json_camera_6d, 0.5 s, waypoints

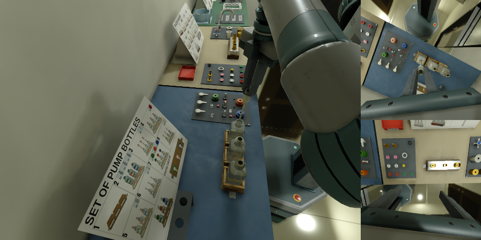R 438 -574 943, 7 64 76, 36 -73 58, 128. L 219 -98 533, 7 64 76, 39 69 -61, 20. Base. Camera 662, -7 -64 -77
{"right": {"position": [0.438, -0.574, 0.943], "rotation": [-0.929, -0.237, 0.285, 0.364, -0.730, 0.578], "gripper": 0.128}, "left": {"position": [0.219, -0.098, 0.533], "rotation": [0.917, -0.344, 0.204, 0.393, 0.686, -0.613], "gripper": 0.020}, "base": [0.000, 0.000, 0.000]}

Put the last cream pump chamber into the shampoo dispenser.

{"right": {"position": [0.438, -0.575, 0.943], "rotation": [-0.929, -0.238, 0.284, 0.364, -0.730, 0.578], "gripper": 0.128}, "left": {"position": [0.226, -0.040, 0.605], "rotation": [0.917, -0.343, 0.204, 0.393, 0.686, -0.613], "gripper": 0.000}, "base": [0.000, 0.000, 0.000]}
